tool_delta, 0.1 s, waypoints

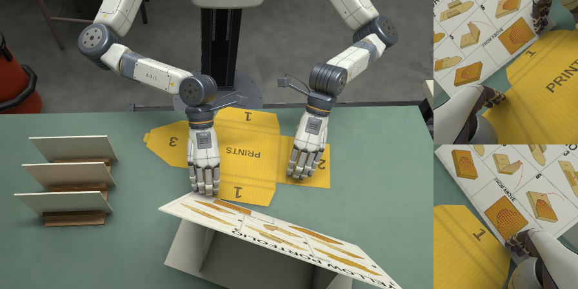R 11 809 387, 3 99 -16, 12 -16 -98, 90, tips 14 -4 125, 21 100 125, 4 100 125, -12 96 122, -28 99 105. L 241 816 447, -3 100 -9, 29 9 95, 96, tips 17 13 122, 21 -106 124, 4 -106 125, -13 -107 121, -28 -104 102. Camera 832, 3 86 51, 100 -3 0

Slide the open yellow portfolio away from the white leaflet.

R499499518498499500506t505489497i500500500m500502500r499509499l500500500 L498499508502500500493t502495501i500500500m500500500r500500500l500500500
